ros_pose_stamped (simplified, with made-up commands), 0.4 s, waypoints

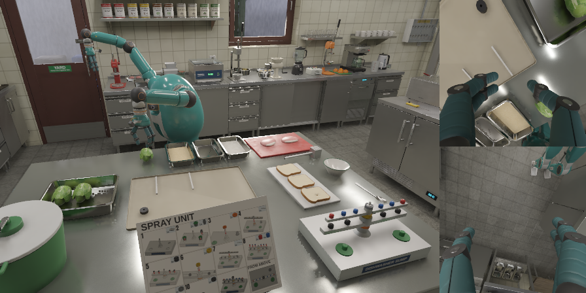R 387 -456 442, 0 0 -100, 0 100 0, 126, tips 0 -75 146, 12 74 147, -12 74 147. L 460 587 238, 5 6 -100, 48 -87 -3, 48, tips 0 33 145, 12 -32 147, -12 -32 147. Base. Camera 895 1793 812, -54 -72 -44, -80 60 0
right_pose: {position: {x: 0.3869, y: -0.4564, z: 0.4417}, orientation: {x: 0.000, y: -1.000, z: 0.001, w: 0.002}}
right_gripper: {position: 0.1261}
right_thumb: {thumb_x: 0.0000, thumb_y: -0.0749, thumb_z: 0.1456}
right_index: {index_x: 0.0115, index_y: 0.0737, index_z: 0.1467}
right_middle: {middle_x: -0.0115, middle_y: 0.0737, middle_z: 0.1467}
left_pose: {position: {x: 0.4604, y: 0.5872, z: 0.2381}, orientation: {x: -0.968, y: -0.249, z: -0.031, w: 0.023}}
left_gripper: {position: 0.0482}
left_thumb: {thumb_x: 0.0000, thumb_y: 0.0332, thumb_z: 0.1452}
left_index: {index_x: 0.0115, index_y: -0.0320, index_z: 0.1469}
left_middle: {middle_x: -0.0115, middle_y: -0.0322, middle_z: 0.1466}
base: {forward: 0.0000, left: 0.0000, turn_left: 0.000}

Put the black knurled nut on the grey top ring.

right_pose: {position: {x: 0.3860, y: -0.4562, z: 0.4420}, orientation: {x: 0.000, y: -1.000, z: 0.001, w: 0.001}}
left_pose: {position: {x: 0.4597, y: 0.5873, z: 0.2381}, orientation: {x: -0.968, y: -0.249, z: -0.031, w: 0.023}}
base: {forward: 0.0744, left: -0.0109, turn_left: 0.039}
